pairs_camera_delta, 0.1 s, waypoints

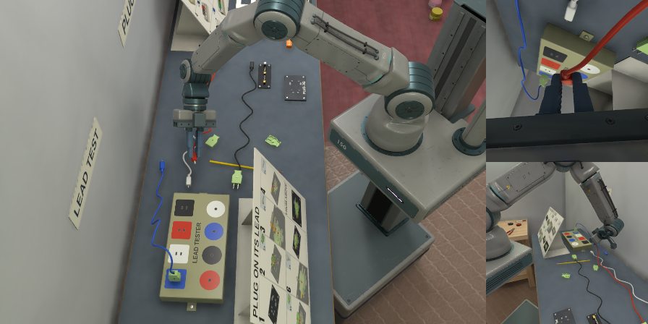R -136 -25 1342, -3 99 15, 90 -4 44, 13. Base. Camera 1238, -1 -54 -84

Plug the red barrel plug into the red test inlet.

position x=-22 y=-6 z=-40 rotation rx=+1.6 ry=-17.5 rz=-3.2 grip=-13 | base forward=+0 left=+0 turn_left=+0.0
